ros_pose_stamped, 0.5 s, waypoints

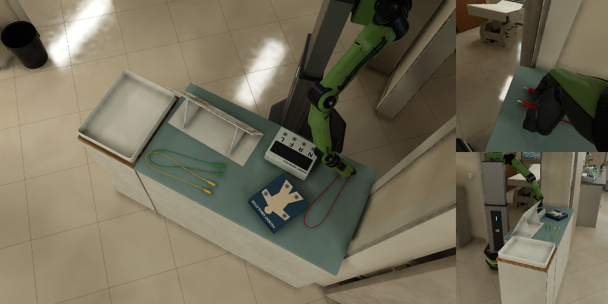R 131 -478 842, 16 35 -92, 91 -42 0, 10, tips 18 29 106, 18 65 108, 6 43 75, -10 40 66. Base. Camera -282 -1249 2526, -7 39 -92, 97 25 3
pose: {position: {x: 0.1306, y: -0.4783, z: 0.8419}, orientation: {x: -0.824, y: -0.530, z: -0.167, w: 0.105}}
gripper: {position: 0.0096}
thumb: {thumb_x: 0.0176, thumb_y: 0.0294, thumb_z: 0.1064}
index: {index_x: 0.0176, index_y: 0.0650, index_z: 0.1076}
middle: {middle_x: 0.0061, middle_y: 0.0432, middle_z: 0.0747}
ring: {ring_x: -0.0101, ring_y: 0.0402, ring_z: 0.0660}
base: {forward: 0.0000, left: 0.0000, turn_left: 0.000}

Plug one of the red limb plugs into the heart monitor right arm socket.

pose: {position: {x: 0.1257, y: -0.4778, z: 0.8258}, orientation: {x: -0.831, y: -0.532, z: -0.137, w: 0.086}}
gripper: {position: 0.0101}
index: {index_x: 0.0182, index_y: 0.0652, index_z: 0.1078}
middle: {middle_x: 0.0059, middle_y: 0.0435, middle_z: 0.0740}
ring: {ring_x: -0.0102, ring_y: 0.0398, ring_z: 0.0661}
